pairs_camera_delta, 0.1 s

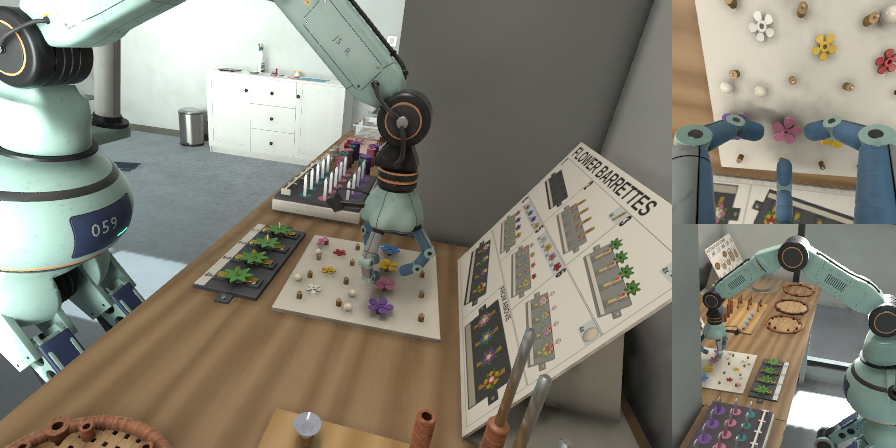R 79 80 671, -7 91 40, 58 -29 76, 47, tips 0 -32 132, 28 16 133, -27 16 132. Base. Camera 383, 8 -91 -41

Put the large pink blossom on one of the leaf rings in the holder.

position x=+0 y=+12 z=+4 rotation rx=+0.0 ry=+0.5 rz=+0.2 grip=+1 thumb thumb_x=+0 thumb_y=+0 thumb_z=+0 index index_x=+0 index_y=+0 index_z=+0 middle middle_x=+0 middle_y=+0 middle_z=+0
